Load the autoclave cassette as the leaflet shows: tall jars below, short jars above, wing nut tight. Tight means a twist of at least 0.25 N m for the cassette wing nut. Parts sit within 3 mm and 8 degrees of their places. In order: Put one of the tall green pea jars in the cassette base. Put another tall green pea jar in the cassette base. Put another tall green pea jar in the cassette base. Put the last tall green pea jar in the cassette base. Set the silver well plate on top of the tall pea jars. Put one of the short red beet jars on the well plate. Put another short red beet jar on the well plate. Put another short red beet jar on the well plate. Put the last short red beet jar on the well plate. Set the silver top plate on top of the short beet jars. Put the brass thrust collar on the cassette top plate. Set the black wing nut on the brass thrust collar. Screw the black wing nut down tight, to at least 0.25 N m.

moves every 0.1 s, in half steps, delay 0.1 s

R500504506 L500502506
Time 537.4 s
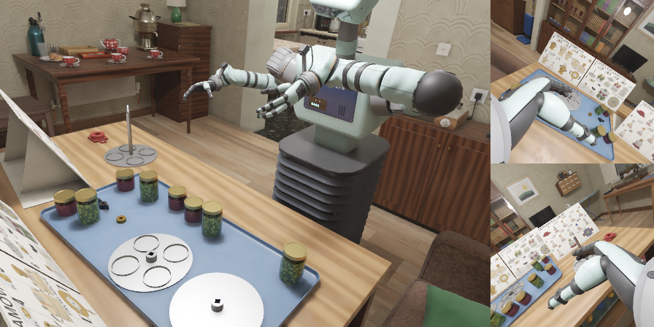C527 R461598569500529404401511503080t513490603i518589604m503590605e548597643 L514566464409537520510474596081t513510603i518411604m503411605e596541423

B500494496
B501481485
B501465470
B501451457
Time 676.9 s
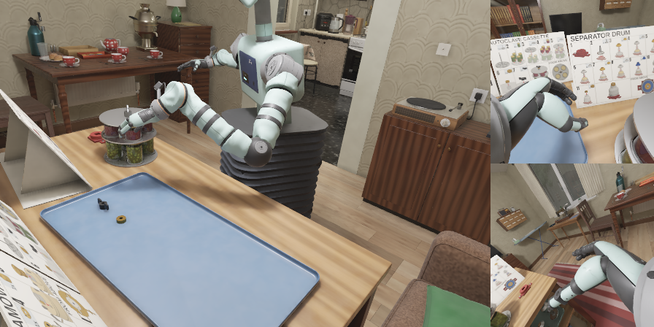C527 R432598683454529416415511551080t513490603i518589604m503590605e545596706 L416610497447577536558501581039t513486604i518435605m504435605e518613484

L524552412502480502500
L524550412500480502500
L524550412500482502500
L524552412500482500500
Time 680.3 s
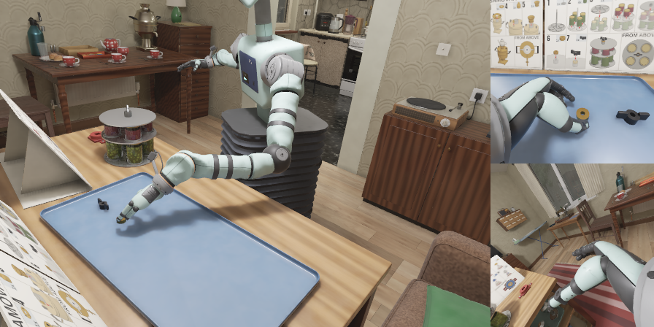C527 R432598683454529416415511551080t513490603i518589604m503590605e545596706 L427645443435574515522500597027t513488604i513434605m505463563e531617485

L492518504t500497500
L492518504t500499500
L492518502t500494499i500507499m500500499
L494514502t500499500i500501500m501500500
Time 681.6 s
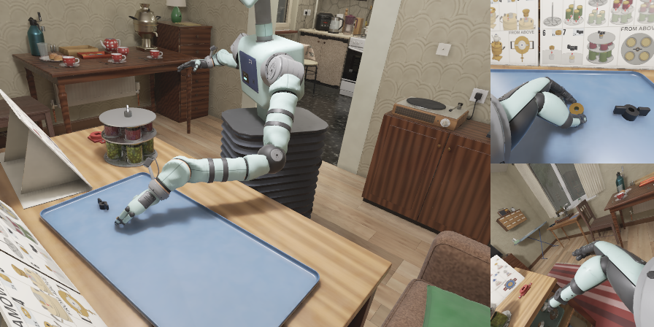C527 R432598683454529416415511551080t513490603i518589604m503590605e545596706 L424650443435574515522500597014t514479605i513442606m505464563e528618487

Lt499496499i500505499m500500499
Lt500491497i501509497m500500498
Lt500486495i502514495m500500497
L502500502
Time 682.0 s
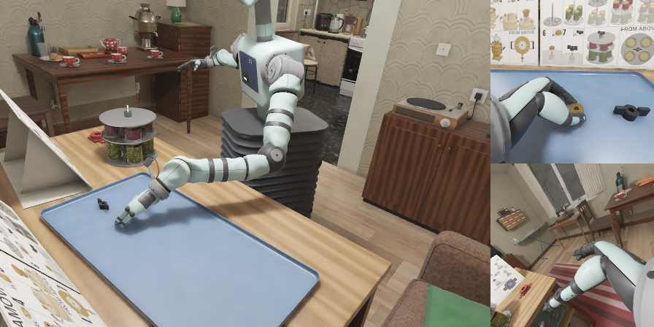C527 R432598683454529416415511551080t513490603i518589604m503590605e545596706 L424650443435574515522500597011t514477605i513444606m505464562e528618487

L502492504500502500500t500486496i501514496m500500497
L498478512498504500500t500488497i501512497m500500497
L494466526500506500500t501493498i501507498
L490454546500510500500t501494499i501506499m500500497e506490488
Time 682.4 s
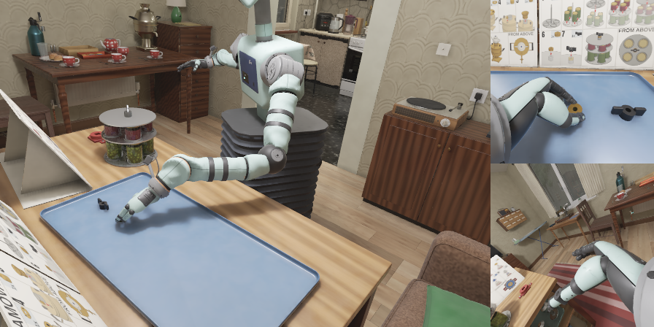C527 R432598683454529416415511551080t513490603i518589604m503590605e545596706 L424647445435574516524500597010t513476604i513445605m505463559e528618486

L486446564500516500500
L484442576500520500500t501493498i501507498m500500498
L482440584500522500500t501491498i501509498m500500498
L480440586502522500500t501490497i501510497
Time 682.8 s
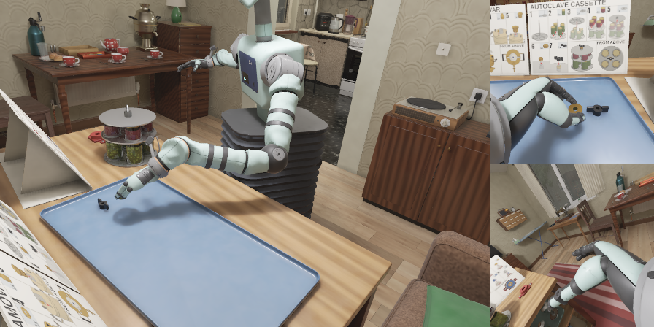C527 R432598683454529416415511551080t513490603i518589604m503590605e545596706 L421636458437575522534501594010t513477605i513444606m505463556e529617485

L480440586502522500500t501489497i501511497m500499498
L480440586500522500500t501487496i502513496
L480440586500522500500t501486496i502514496
L480438586502522500500
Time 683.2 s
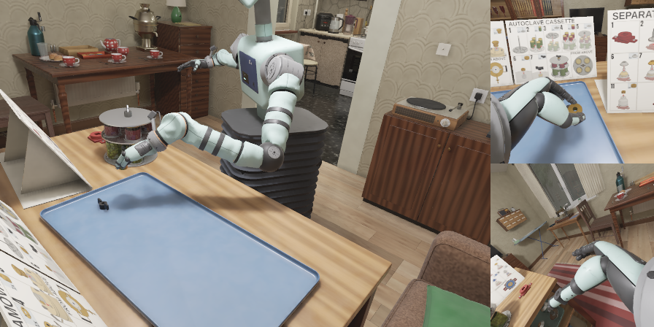C527 R432598683454529416415511551080t513490603i518589604m503590605e545596706 L417623477441575532548501588010t513476604i513445605m505463554e525615484

L480438586502522500500m500500499
L480438586502522500500e452472494
L480438586500522500500
L480442586500522500500
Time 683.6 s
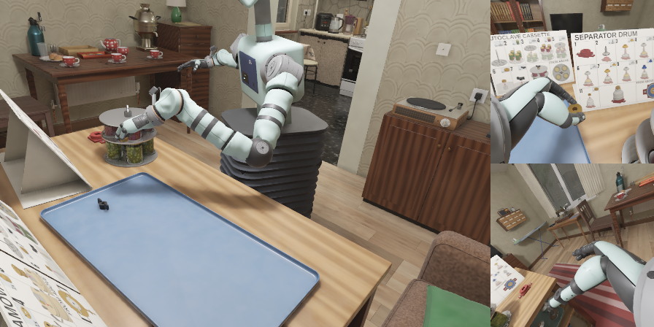C527 R432598683454529416415511551080t513490603i518589604m503590605e545596706 L412609496447575541561500579010t513476604i513445605m505462553e515612484

L480448588502524500500
L480456590502524500500
L478470594500524500500
L478482598500524502500
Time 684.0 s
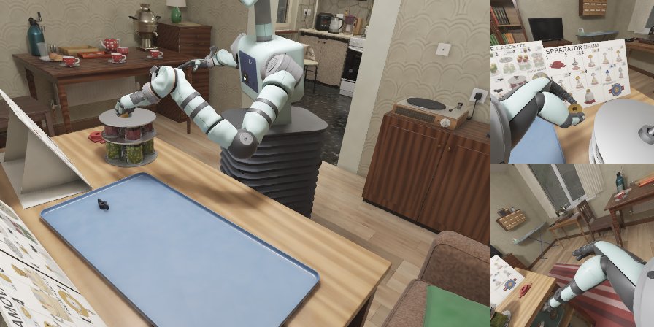C527 R432598683454529416415511551080t513490603i518589604m503590605e545596706 L408597515455575549574500567010t513476604i512445605m505462552e503607486

L478494600502526502500
L480502592502524500500
L482510576500520500500
L488514556500514500500
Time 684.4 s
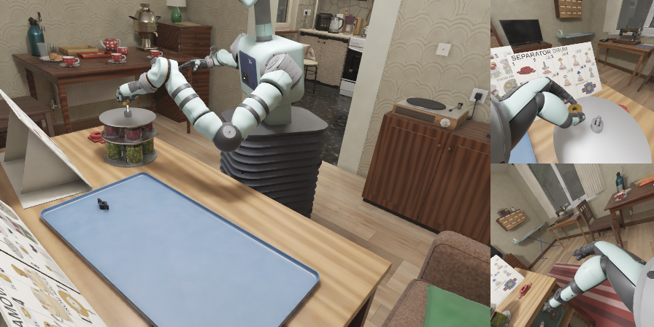C527 R432598683454529416415511551080t513490603i518589604m503590605e545596706 L403595537465575557585500553010t513476604i512445605m505462552e492605493

L494514534502508500500
L498512514t500489497i502512496
L502508504500502502500t500493499i501508498
Lt500495499i501507498m500500501
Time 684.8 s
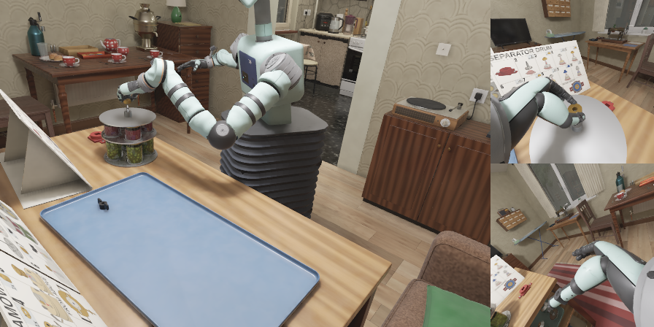C527 R432598683454529416415511551080t513490603i518589604m503590605e545596706 L400598546469574559588499547010t513476604i512445605m505462552e489606497

L502500498t500494499i501506499
Lm500500502
hold
hold
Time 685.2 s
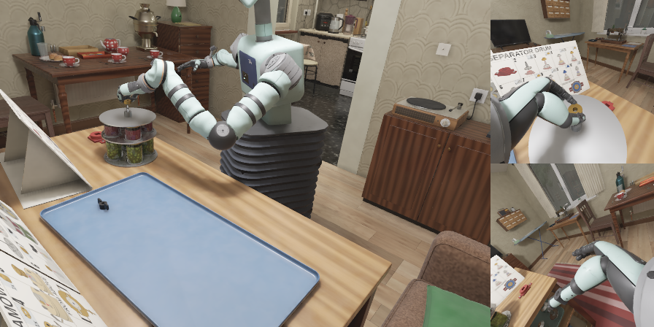C527 R432598683454529416415511551080t513490603i518589604m503590605e545596706 L400598546469574559589500546011t513477605i513444605m505463553e489606497

L502502500498500500500
L502504500496500498500
L500504500496500498500
L500504500496500498500
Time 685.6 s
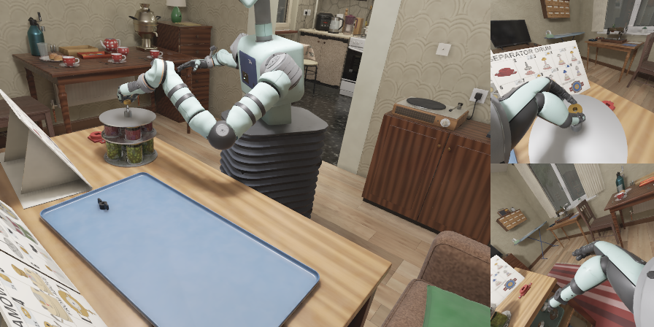C527 R432598683454529416415511551080t513490603i518589604m503590605e545596706 L400598546470576558589500546011t513477605i513444606m505463554e489606497

L500508500496500498500
L502512500
L502514500
L502518500
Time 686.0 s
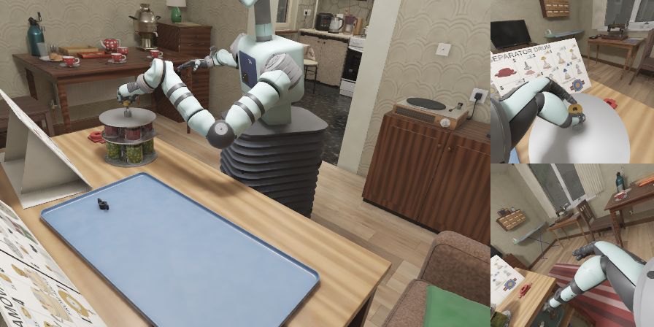C527 R432598683454529416415511551080t513490603i518589604m503590605e545596706 L400600546471577556589500546011t513477605i513444606m505463554e488606497

L502520498
L502522498
L502520500
L502516500
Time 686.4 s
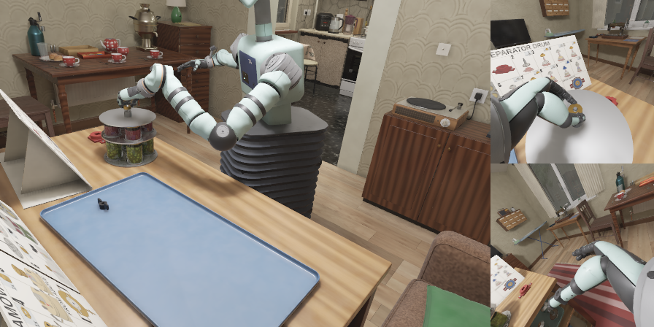C527 R432598683454529416415511551080t513490603i518589604m503590605e545596706 L400604546471577556589500546011t513477605i513444606m505463554e490608498

L502510498
hold
hold
Lt501495499i501505499
Lt500498500i500502500
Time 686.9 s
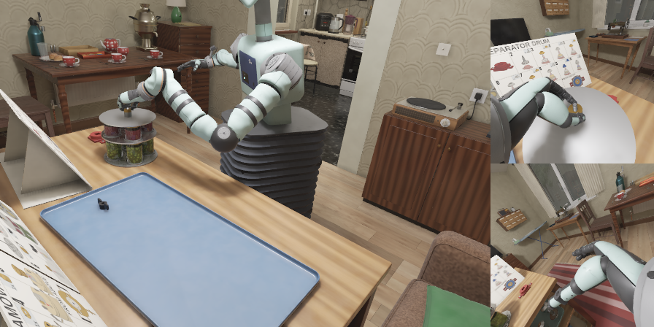C527 R432598683454529416415511551080t513490603i518589604m503590605e545596706 L400606546471577556589500546013t513478605i513443606m505463554e490609498

Lt500501500i500499500
Lt500501500i500499500
Lt500502500i500498500
Lt500502500i500497500
Lt500506500i500494500m500500501
Lt500507500i500493500m500501504
Lt500505500i500495500m500501506
Lm500501506
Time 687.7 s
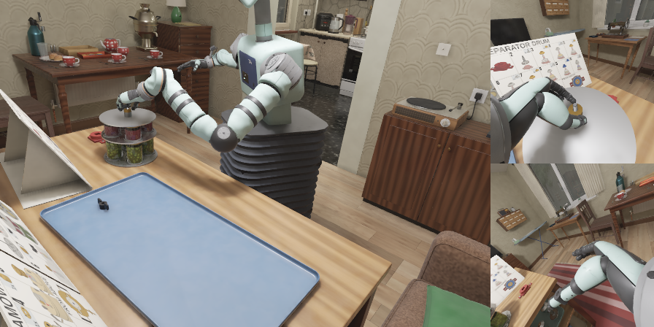C527 R432598683454529416415511551080t513490603i518589604m503590605e545596706 L400606546471577556589500546020t513483605i513438606m505463556e490609498

Lm500500504
hold
hold
Lm500500501
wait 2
L506486494
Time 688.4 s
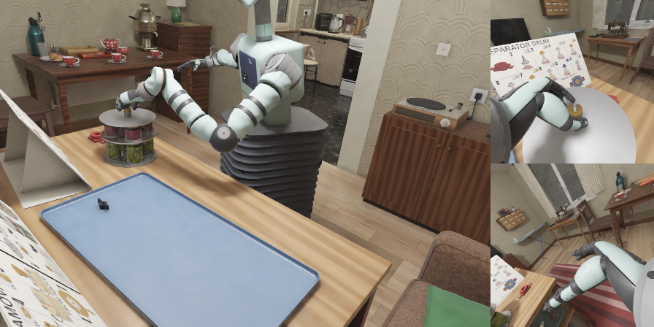C527 R432598683454529416415511551080t513490603i518589604m503590605e545596706 L400606546471577556589500546023t513486605i513436606m505464562e490609498

L508472488498498500500
L508466472496496498500
L508466454492496496500
L508474432488492494500
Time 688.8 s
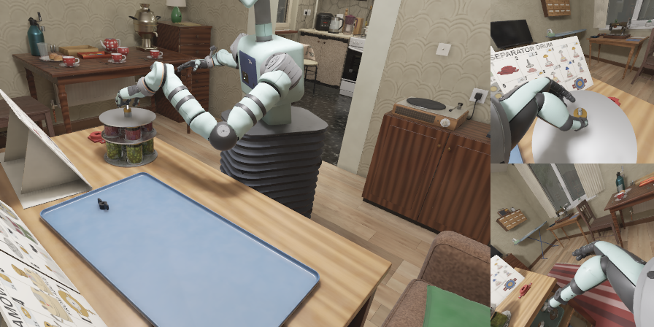C527 R432598683454529416415511551080t513490603i518589604m503590605e545596706 L401600542470579554588500548023t513486605i513435606m505464562e490604494

L508486416484488490500
L508500408482488488500
L508514404482488488500
L508530406482486488500
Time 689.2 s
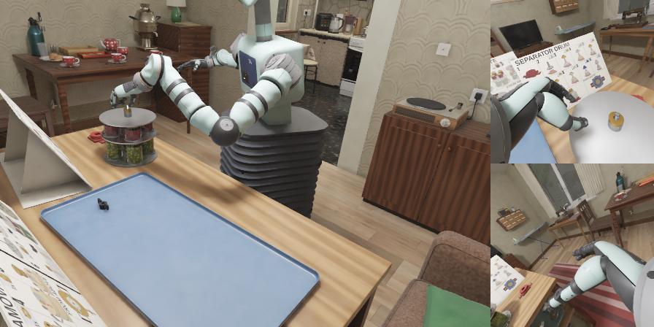C527 R432598683454529416415511551080t513490603i518589604m503590605e545596706 L402598526472586543584500554023t513486605i513435606m505464562e491599488

L508542410482486488500
L506550414482488488500
L506556416484488488500
L506560418484488488500
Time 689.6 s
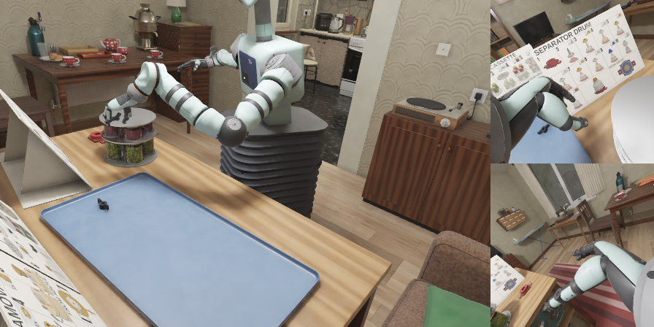C527 R432598683454529416415511551080t513490603i518589604m503590605e545596706 L403606505477593529579500562023t513486605i513435606m505464562e497597483

L506560418484488488500
L508560416484488486500
L506560416486488486500
L506560418486488488500
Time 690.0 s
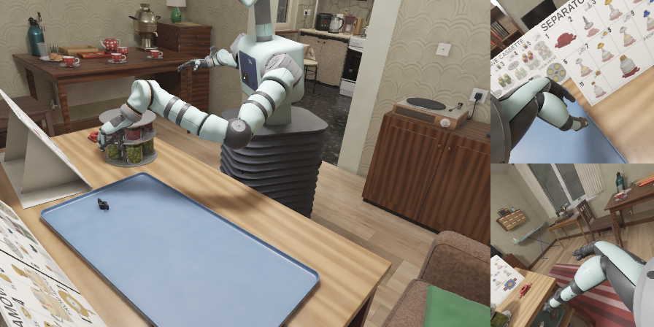C527 R432598683454529416415511551080t513490603i518589604m503590605e545596706 L405619486485597517573500568023t513486605i513435606m505464562e500598482

L506560418486488488500
L504558422486488488500
L504554428486490488500
L504542442488492490500
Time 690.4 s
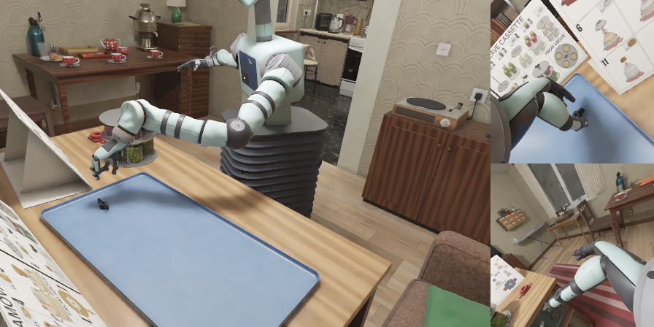C527 R432598683454529416415511551080t513490603i518589604m503590605e545596706 L406632468494600506567499575023t513486605i513435606m505464562e499598482

L502530458492494492500
L502516478496496496500
L502506494
hold
